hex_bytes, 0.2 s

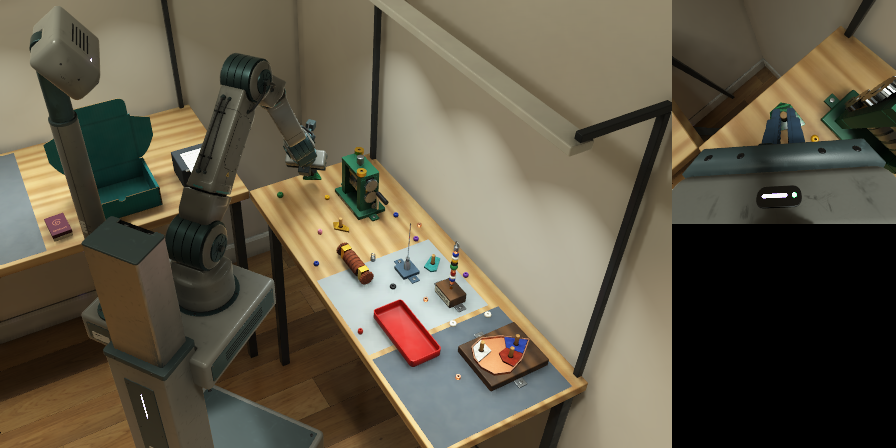R -79 1338 1777, 11 80 59, 98 0 -18, 9. Base. Camera 1417, 0 66 75, 100 0 0

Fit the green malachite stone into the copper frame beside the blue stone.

8198606DE6FD7D896AFFF800800800
